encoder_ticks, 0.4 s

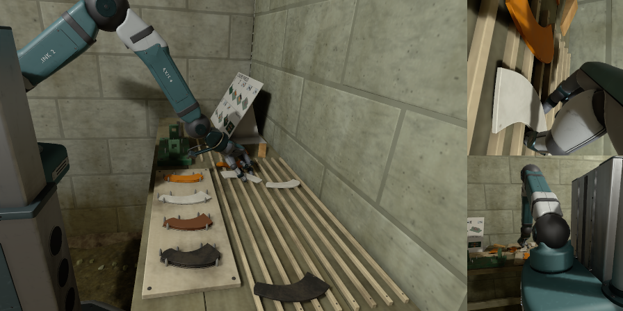R joints 81 42 108 -21 -52, 141 -621 17, -41 -46 -79, 74 -67 1, 17, tips 15 26 125, 15 71 125, 6 43 74. Torso joints 566. Base. Camera -659 -398 425, 90 -20 -38, -19 -98 5
2969,2522,3279,1807,1458,17,15,26,125,15,71,125,6,43,74,566,0,0,2048

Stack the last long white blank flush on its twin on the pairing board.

2969,2514,3281,1813,1458,0,18,53,115,19,43,116,6,43,70,566,0,0,2048
